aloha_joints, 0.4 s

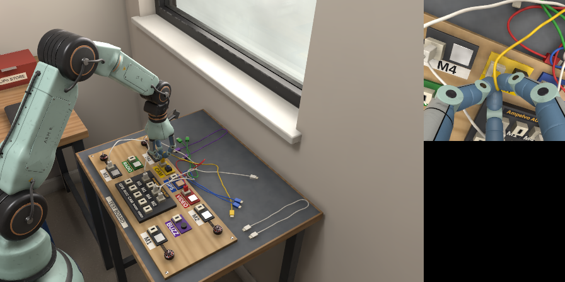R joints -1 24 102 0 44 120, 475 9 67, 0 0 -100, -48 -88 0, 1, tips 0 -5 147, 10 5 147, -9 5 147. Torso joints 228. Base. Camera -279 -744 934, 64 46 -61, 58 -81 0
[-0.019, 0.426, 1.773, -0.008, 0.770, 2.096, 0.01, 0.000, -0.005, 0.147, 0.010, 0.005, 0.147, -0.009, 0.005, 0.147, 0.228, 0.000, 0.000, 0.000]

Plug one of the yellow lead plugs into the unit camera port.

[-0.017, 0.428, 1.778, -0.007, 0.764, 2.094, 0.00, 0.000, 0.002, 0.143, -0.001, -0.001, 0.141, 0.002, -0.001, 0.141, 0.227, 0.000, 0.000, 0.000]
